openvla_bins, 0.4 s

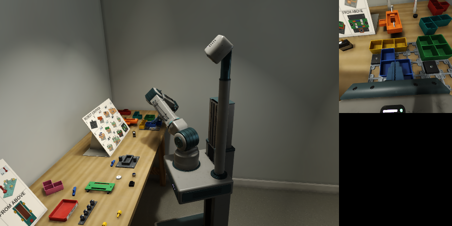R -132 77 1879, -73 60 34, 14 -36 92, 1. Base. Camera 771, -2 -93 -35

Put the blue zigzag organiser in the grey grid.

128 128 128 128 128 128 58 128 128 128
